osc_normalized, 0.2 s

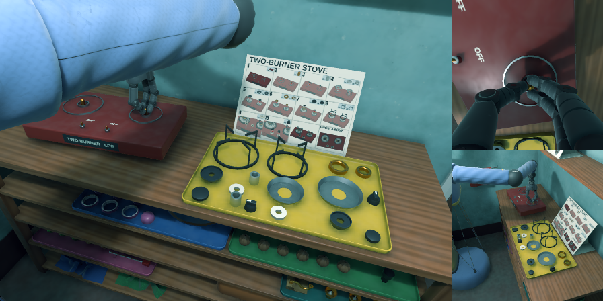R 833 12 106, 0 0 -100, 99 -12 0, 0, tips 0 -11 177, 15 8 178, -15 10 177. Base. Camera 13 -562 677, 75 24 -61, 33 -94 5

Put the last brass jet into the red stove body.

[0.000, 0.000, 0.000, 0.000, 0.000, 0.000, 1.00, 0.000, 0.000, 0.000, 0.000, 0.000, 0.000, 0.000, 0.000, 0.000, 0.000, 0.000, 0.000]
